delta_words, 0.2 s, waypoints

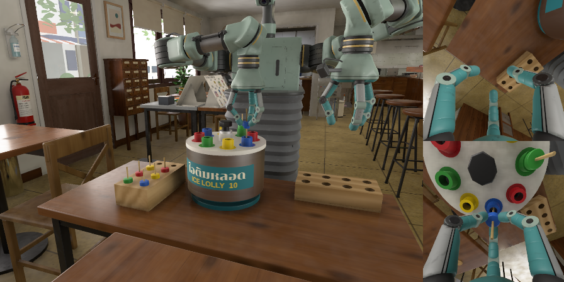R 103 150 798, 0 100 0, 100 0 9, 21, tips 0 -19 145, 15 9 144, -15 9 144. L 317 121 634, 0 100 0, -78 0 63, 56, tips 0 36 147, 31 -18 147, -31 -18 147. Base. Camera 1129, 0 25 97, 100 1 0

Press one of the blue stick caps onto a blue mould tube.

R down 29 tipaway 0 close 15t500511495i487492493m514491492 L right 0 tipaway 0t500500500i500500500m500500500 B500500500
